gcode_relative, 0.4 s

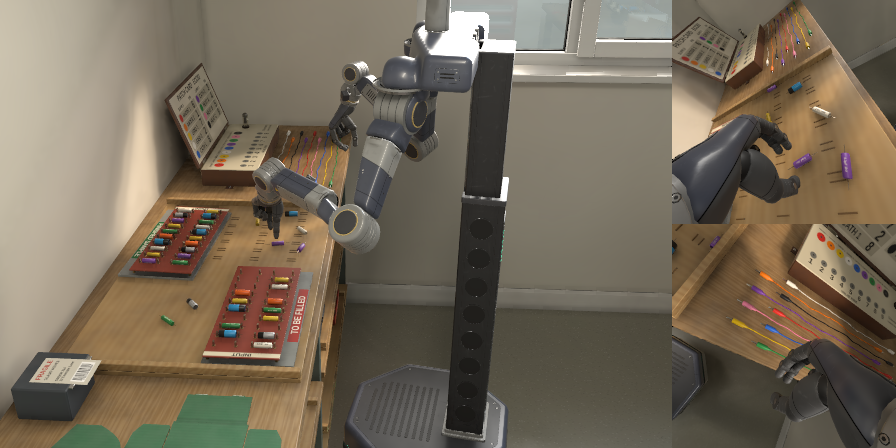R 343 -379 135, -43 0 -90, 90 0 -43, 20, tips 15 30 124, 24 64 125, 6 64 125, -10 40 66, -21 39 59. L 429 135 68, 0 0 -100, -44 90 0, 38, tips 15 -19 124, 24 -71 126, 6 -74 125, -10 -40 66, -21 -39 59. Base. Camera -183 1812 965, 23 -87 -44, -97 -25 -1

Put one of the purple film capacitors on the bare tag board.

T1 G91 G1 X0.0 Y0.0 Z0.0 A0.0 B0.0 C0.0 S19.8
T2 G91 G1 X0.0 Y-0.5 Z-12.8 A0.0 B0.0 C0.0 S23.9
T2 M100 (thumb) 0.0 -4.5 0.1
T2 M100 (index) 0.0 2.0 0.0
T2 M100 (middle) 0.0 4.2 0.1
